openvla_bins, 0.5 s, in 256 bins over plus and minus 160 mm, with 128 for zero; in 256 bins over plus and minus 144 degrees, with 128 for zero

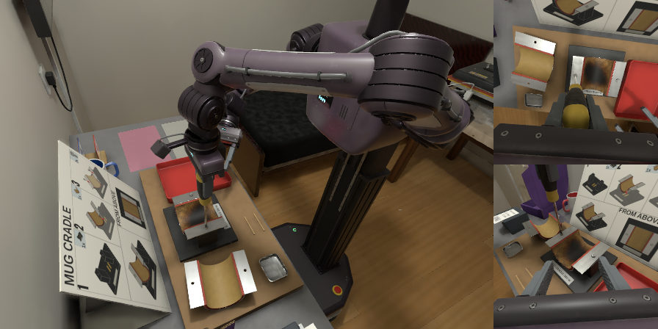R -99 -2 839, -27 90 -34, -96 -23 16, 70. L -97 51 648, -8 74 67, -47 -62 63, 29. Base. Camera 735, 8 -74 -67

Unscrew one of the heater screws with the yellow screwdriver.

128 128 128 128 128 128 161 128 129 127 132 86 90 0 128 128 128
